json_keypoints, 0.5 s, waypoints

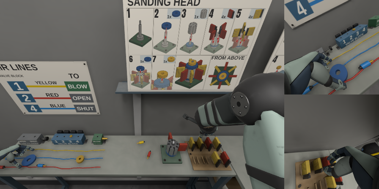R 537 -308 128, 3 3 -100, 57 -82 -1, 19, tips 13 24 104, 20 56 105, 5 55 106, -8 34 55. L 473 588 31, 1 -41 -91, -100 1 -1, 50, tips 12 3 105, 13 -82 106, 5 -36 62, -8 -33 55. Base. Head 0 35. Camera 142 3 653, 82 0 -57, 0 -100 0
{"right": {"points": [533.4, -311.8, 247.8, 525.8, -291.6, 128.1, 548.3, -323.8, 127.7], "thumb": [12.9, 23.7, 104.3], "index": [19.9, 55.6, 105.3], "middle": [5.1, 55.3, 105.5], "ring": [-8.5, 33.9, 55.2]}, "left": {"points": [472.2, 637.3, 140.6, 438.3, 588.4, 30.8, 508.1, 588.0, 31.6], "thumb": [12.5, 3.2, 104.6], "index": [13.1, -82.1, 105.5], "middle": [5.1, -36.3, 62.0], "ring": [-8.2, -33.5, 55.5]}, "base": [0.0, 0.0, 0.000], "head": [-0.002, 0.609]}

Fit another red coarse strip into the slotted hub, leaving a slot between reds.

{"right": {"points": [534.4, -364.0, 211.1, 552.7, -343.2, 92.7, 554.2, -382.3, 92.5], "thumb": [12.8, 23.3, 104.1], "index": [19.9, 55.7, 105.2], "middle": [5.1, 55.2, 105.5], "ring": [-8.5, 33.7, 55.3]}, "left": {"points": [472.2, 637.1, 140.8, 438.2, 588.2, 31.0, 508.0, 587.8, 31.7], "thumb": [12.3, 3.2, 104.6], "index": [13.1, -82.0, 105.5], "middle": [5.1, -36.4, 61.5], "ring": [-8.2, -33.5, 55.6]}, "base": [-0.2, 0.0, 0.000]}
